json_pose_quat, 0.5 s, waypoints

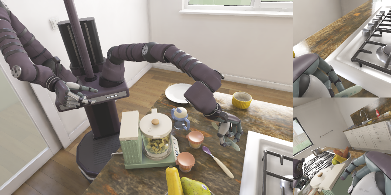R 531 39 225, 14 90 -41, 99 -11 9, 47, tips 15 -2 140, 15 85 141, 7 35 80, -9 32 70, -22 32 63. L 808 495 55, 41 1 -91, 14 -99 5, 0, tips 17 -31 121, 17 -50 124, 7 -37 69, -9 -35 60, -22 -35 55. Camera 1159 102 627, -79 19 -59, 28 96 -7
{"right": {"position": [0.531, 0.039, 0.225], "rotation": [0.331, -0.611, -0.578, -0.429], "gripper": 0.047, "thumb": [0.015, -0.002, 0.140], "index": [0.015, 0.085, 0.141], "middle": [0.007, 0.035, 0.080], "ring": [-0.009, 0.032, 0.070], "little": [-0.022, 0.032, 0.063]}, "left": {"position": [0.808, 0.495, 0.055], "rotation": [0.010, 0.975, 0.076, 0.208], "gripper": 0.000, "thumb": [0.017, -0.031, 0.121], "index": [0.017, -0.050, 0.124], "middle": [0.007, -0.037, 0.069], "ring": [-0.009, -0.035, 0.060], "little": [-0.022, -0.035, 0.055]}}

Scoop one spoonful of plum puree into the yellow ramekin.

{"right": {"index": [0.015, 0.086, 0.141], "ring": [-0.009, 0.032, 0.071], "little": [-0.022, 0.032, 0.062]}, "left": {"position": [0.800, 0.501, 0.066], "rotation": [0.013, 0.968, 0.105, 0.226], "thumb": [0.018, -0.036, 0.119], "index": [0.018, -0.045, 0.121], "middle": [0.007, -0.037, 0.068]}}
